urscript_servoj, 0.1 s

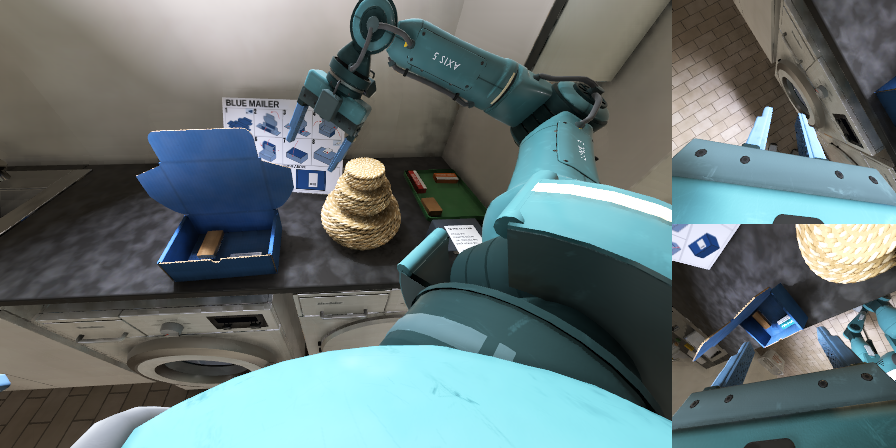R joints 117 79 -93 113 -71 82 -77, 426 -308 280, 33 34 -88, -84 -33 -44, 88. L joints 76 64 -76 128 -118 85 -111, 443 250 125, 43 3 -90, 10 -99 1, 33. Torso joints 480. Base. Head -43 44. Camera 89 -56 482, 53 -49 -69, -68 -73 0
servoj([2.0447, 1.3821, -1.6277, 1.9751, -1.2347, 1.4234, -1.3473]) # right
rq_move(50) # right
servoj([1.3199, 1.1191, -1.3328, 2.2303, -2.0579, 1.4749, -1.9399]) # left
rq_move(178) # left
set_torso([0.480])
set_base([0.000, 0.000, 0.0000])
set_head([-0.7506, 0.7677])

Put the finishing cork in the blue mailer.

servoj([2.0700, 1.5212, -1.5895, 2.0122, -1.2829, 1.5357, -1.2617]) # right
servoj([1.3202, 1.1186, -1.3331, 2.2304, -2.0586, 1.4760, -1.9393]) # left
set_base([0.000, 0.000, -0.0001])
